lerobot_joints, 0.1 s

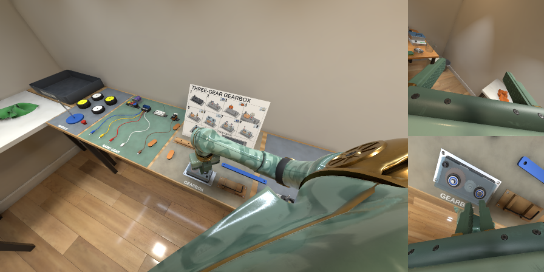R joints 20 30 -36 116 90 -140 -65, 350 -191 86, -1 1 -100, -26 -97 -1, 13. L joints 67 24 43 139 109 121 -59, 222 634 610, 32 95 -7, 91 -28 29, 110. Torso joints 427. Base. Head -31 48. Camera 106 -41 639, 57 -34 -75, -52 -85 0
{"right_j1.pos": 20.0, "right_j2.pos": 29.9, "right_j3.pos": -36.2, "right_j4.pos": 116.5, "right_j5.pos": 90.0, "right_j6.pos": -139.7, "right_j7.pos": -65.0, "right_grip.pos": 12, "left_j1.pos": 66.6, "left_j2.pos": 23.8, "left_j3.pos": 43.0, "left_j4.pos": 138.9, "left_j5.pos": 109.2, "left_j6.pos": 120.9, "left_j7.pos": -59.2, "left_grip.pos": 100, "t1.pos": 426.6, "forward.pos": 0.0, "left.pos": 0.0, "turn_left.pos": 0.0, "pan.pos": -31.3, "tilt.pos": 48.5}

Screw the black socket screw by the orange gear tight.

{"right_j1.pos": 22.2, "right_j2.pos": 28.5, "right_j3.pos": -36.5, "right_j4.pos": 113.2, "right_j5.pos": 89.8, "right_j6.pos": -139.3, "right_j7.pos": -73.4, "right_grip.pos": 14, "left_j1.pos": 66.6, "left_j2.pos": 23.8, "left_j3.pos": 43.0, "left_j4.pos": 138.9, "left_j5.pos": 109.2, "left_j6.pos": 120.9, "left_j7.pos": -59.2, "left_grip.pos": 100, "t1.pos": 426.6, "forward.pos": 0.1, "left.pos": 0.0, "turn_left.pos": 0.0, "pan.pos": -31.2, "tilt.pos": 48.4}
